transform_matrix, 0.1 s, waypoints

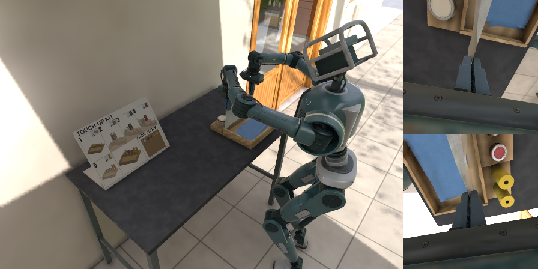R 444 -237 202, 1 0 -100, 95 -30 1, 2. L 509 -25 201, 0 1 -100, -95 32 0, 3. Base. Camera 88 1220 1014, 33 -72 -60, -91 -41 -1
right matrix: 0.305 0.952 0.005 0.444 0.952 -0.305 -0.001 -0.237 0.001 0.005 -1.000 0.202; gripper: 0.002
left matrix: -0.317 -0.948 0.000 0.509 -0.948 0.317 0.005 -0.025 -0.005 0.002 -1.000 0.201; gripper: 0.003
base: 0.000 0.000 0.000

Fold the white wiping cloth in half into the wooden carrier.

right matrix: 0.297 0.955 -0.001 0.436 0.955 -0.297 -0.007 -0.293 -0.007 0.001 -1.000 0.201; gripper: 0.003
left matrix: -0.354 -0.935 0.001 0.500 -0.935 0.354 -0.003 -0.081 0.003 -0.002 -1.000 0.200; gripper: 0.004
base: -0.001 -0.001 -0.001
